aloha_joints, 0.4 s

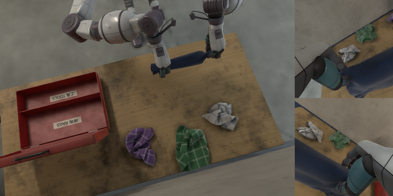R joints 118 34 -61 99 53 -96 56, 843 -100 1011, 0 -1 -100, 100 -5 0, 37, tips 20 23 153, 30 81 155, 6 81 155. L joints 109 33 -46 99 47 -102 46, 850 148 1025, 1 0 -100, -100 -4 -1, 0, tips 23 -45 154, 31 -65 155, 8 -63 155. Torso joints 286. Base. Camera 1278 -276 2020, -29 5 -96, 30 95 -4
[1.903, 0.577, -0.811, 1.729, 0.813, -1.775, 0.804, 0.00, 0.023, -0.045, 0.154, 0.031, -0.065, 0.155, 0.008, -0.063, 0.155, 2.054, 0.599, -1.071, 1.731, 0.932, -1.679, 0.973, 0.31, 0.020, 0.023, 0.153, 0.030, 0.081, 0.155, 0.006, 0.081, 0.155, 0.286, 0.000, 0.000, 0.000]

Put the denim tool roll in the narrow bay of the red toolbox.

[1.904, 0.577, -0.810, 1.730, 0.814, -1.776, 0.805, 0.00, 0.026, -0.080, 0.139, 0.029, -0.044, 0.145, 0.007, -0.050, 0.148, 2.055, 0.600, -1.069, 1.731, 0.935, -1.681, 0.972, 0.19, 0.024, 0.060, 0.144, 0.029, 0.058, 0.147, 0.007, 0.066, 0.149, 0.287, 0.000, -0.005, 0.000]
